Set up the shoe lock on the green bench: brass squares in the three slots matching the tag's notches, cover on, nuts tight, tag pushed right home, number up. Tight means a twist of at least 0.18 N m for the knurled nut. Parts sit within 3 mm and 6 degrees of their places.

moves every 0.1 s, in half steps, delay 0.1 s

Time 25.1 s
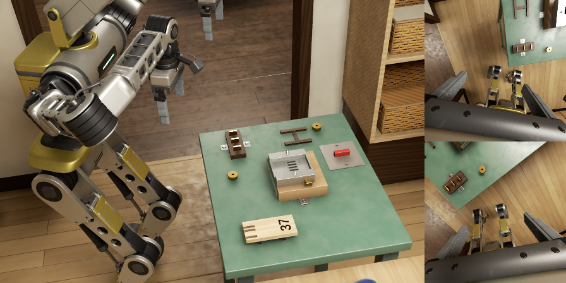C540 R462705524500600500474500403110e430661460 L489689592500600500475500403110e463647658

hold
B500500503
B501500512
B502500525
R501500501 B503500538
L500500503 B504500548
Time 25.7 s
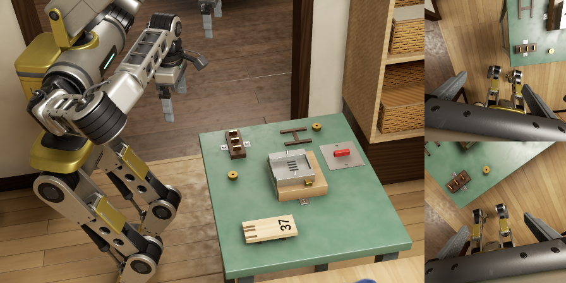C540 R465705527500600500479500402110e434661461 L489689597500600500479500402110e461647661

B504500557
B505500565
R500500503 B505501572
B506501576
B506500577
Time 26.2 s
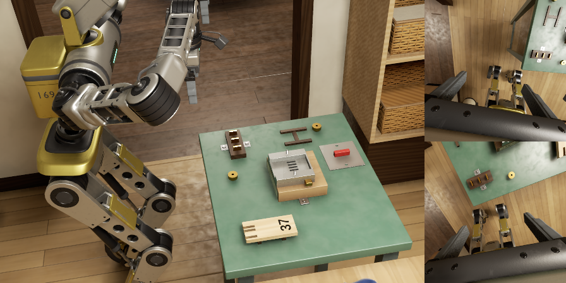C540 R476705546500600500503500400110e460661474 L482689619500600500503500400110e441647674

B506500576
B505500574
L499500501 B505501570
B505501563
L500500500 B504500555
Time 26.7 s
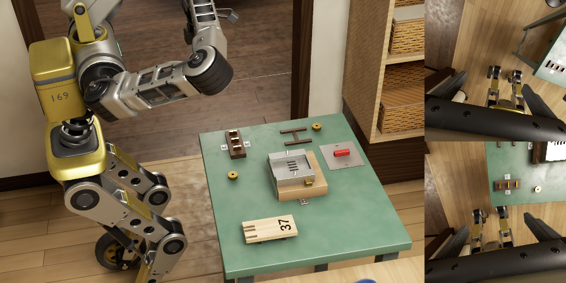C540 R482705570500600500530500405110e487661497 L468689642500600500530500405110e413647683

L501500499 B503500545
R500500497 B502500534
B502500521
L501500499 B501500509
R500500497 L503500497
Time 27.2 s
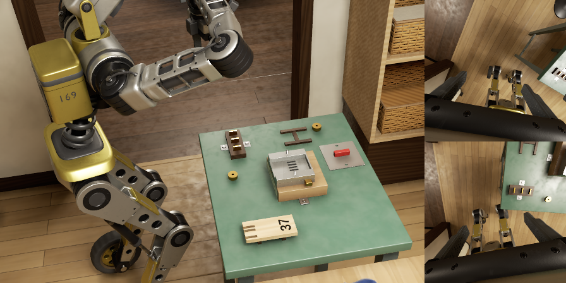C540 R483705581500600500542500409110e499661512 L460689652500600500543500410110e397647685

hold
hold
hold
R513518485500526500460
R527540467500556500460
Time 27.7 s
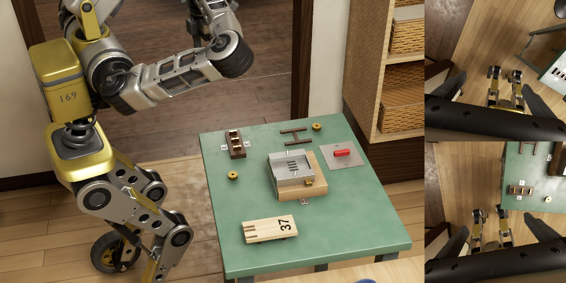C540 R483705581500600500541500409110e499662512 L460689651500600500543500410110e398647685

R537560455500580500460
R541570453500592500460e492528442
R538578456500598500465e491530446
R534584460500600500500e493536454
R528590466500600500500e496538466
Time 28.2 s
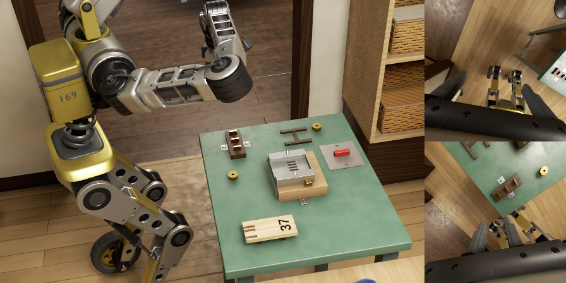C540 R493723569500600500463500407033e498669499 L460689651500600500543500410110e397647685

R524594473500600500500e497532473
R516594479500598500500
R510590488499592499500
R506572495499572499500
R503550497501550499500
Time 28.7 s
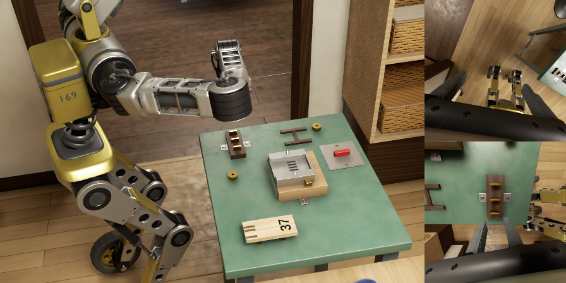C540 R498748564500600499405500470033e498678493 L460689651500600500543500410110e397647685

R501524499501528499500
hold
R499500501
hold
R500502500
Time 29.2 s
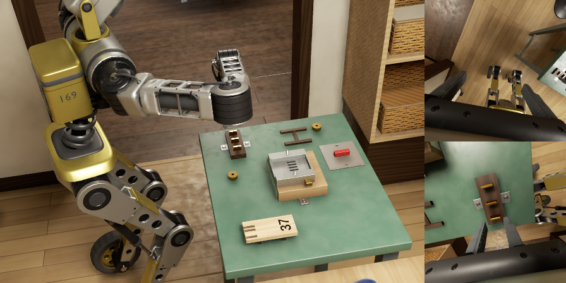C540 R498753563500600500401500487033e499681493 L460689651500600500543500410110e397647685

R500518500
R500534500
R500534500
R499524499
R500512500
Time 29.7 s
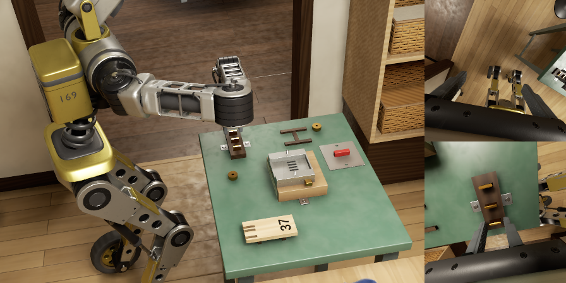C540 R498759563500600500401500487033e500684494 L460689651500600500543500410110e397647685

R500504500
hold
R500500500500500500466
hold
hold
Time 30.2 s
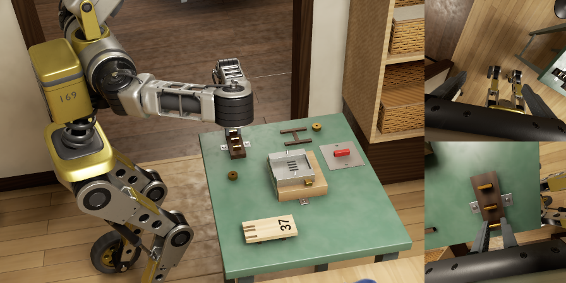C540 R498760563500600500401500487021e500684494 L460689651500600500543500410110e397647685

hold
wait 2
R500484500
R501466499
R507442490e486474483
R516428477e477468467
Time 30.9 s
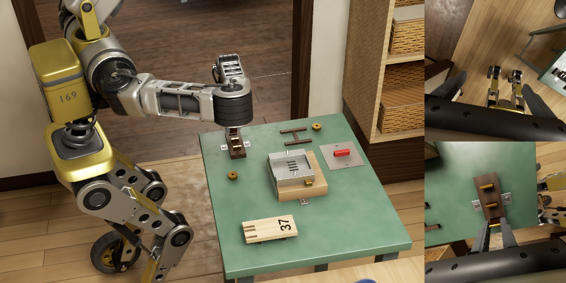C540 R498755563500600500401500487021e499683493 L460689651500600500543500410110e397647685

R536432453
R552446433
R561460422
R562472417
R564480416
